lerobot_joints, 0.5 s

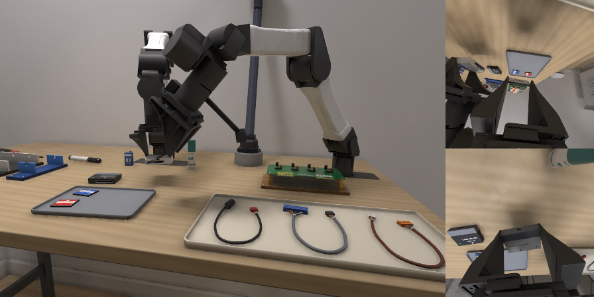R joints 20 -13 127 60 88 4, 234 -225 67, 8 7 -99, -28 96 5, 69. L joints 45 40 55 53 64 -36, 401 -115 121, 3 -64 -77, 100 2 1, 42. Camera 938 99 235, -96 -20 -19, -20 98 1
{"right_j1.pos": 20.2, "right_j2.pos": -12.7, "right_j3.pos": 127.4, "right_j4.pos": 59.8, "right_j5.pos": 87.7, "right_j6.pos": 4.1, "right_grip.pos": 92, "left_j1.pos": 45.3, "left_j2.pos": 40.4, "left_j3.pos": 54.7, "left_j4.pos": 53.4, "left_j5.pos": 64.5, "left_j6.pos": -36.4, "left_grip.pos": 56}

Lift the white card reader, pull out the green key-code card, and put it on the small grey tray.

{"right_j1.pos": 20.2, "right_j2.pos": -13.9, "right_j3.pos": 132.2, "right_j4.pos": 56.2, "right_j5.pos": 92.1, "right_j6.pos": 23.1, "right_grip.pos": 79, "left_j1.pos": 46.3, "left_j2.pos": 46.9, "left_j3.pos": 50.4, "left_j4.pos": 49.0, "left_j5.pos": 66.3, "left_j6.pos": -31.8, "left_grip.pos": 43}
